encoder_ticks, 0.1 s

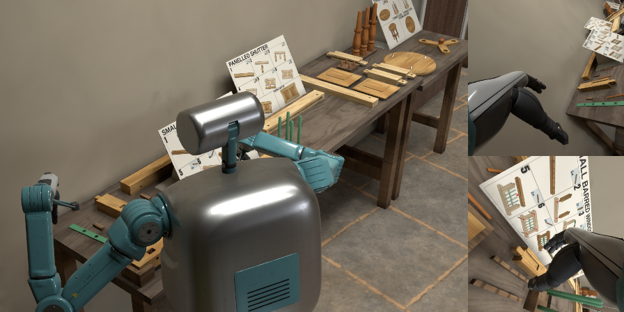R joints 61 45 -54 99 25 -77 20, 609 -312 147, 14 -46 -88, 96 27 1, 73, tips 15 3 125, 21 91 126, 4 91 125. L joints 2 48 63 138 85 -92 2, 360 405 352, 41 -10 -91, -88 23 -42, 96, tips 15 12 123, 21 -106 124, 4 -106 125. Torso joints 271. Base. Camera -1162 591 1387, 77 -37 -52, -44 -90 0
2737,2554,1432,3172,2330,1177,2273,73,15,3,125,21,91,126,4,91,125,2070,2589,2761,3624,3015,1007,2074,96,15,12,123,21,-106,124,4,-106,125,271,0,0,2048

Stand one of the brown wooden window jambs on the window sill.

2738,2539,1399,3048,2278,1307,2189,73,15,2,125,21,91,126,4,91,125,2070,2589,2760,3624,3015,1007,2074,96,15,12,123,21,-106,124,4,-106,125,271,0,0,2048
